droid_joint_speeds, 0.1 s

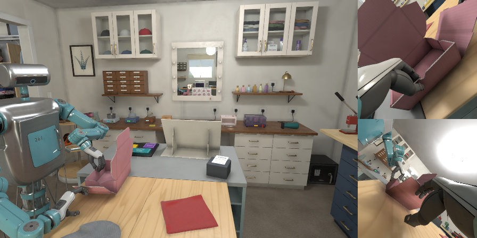R joints 41 34 -16 40 126 -96 -104, 499 -281 52, 15 78 -61, 11 60 79, 62, tips 15 9 124, 21 85 126, 4 85 125. L joints 59 16 -80 116 16 -100 82, 426 4 57, 7 -1 -100, -100 4 -7, 0, tips 15 -41 124, 20 -53 125, 6 -52 125. Torso joints 347. Base. Camera 1005 -979 585, -12 97 -22, 99 12 -1

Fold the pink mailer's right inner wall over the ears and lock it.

[0.00, 0.00, 0.00, 0.00, 0.00, 0.00, 0.00, 0.36, 0.000, 0.000, 0.000, 0.000, 0.000, 0.000, 0.000, 0.000, 0.000, 0.00, 0.00, 0.00, 0.00, 0.00, 0.00, 0.00, 1.00, 0.000, 0.000, 0.000, 0.000, 0.000, 0.000, -0.001, 0.011, -0.006, 0.000, 0.000, 0.000, 0.00]
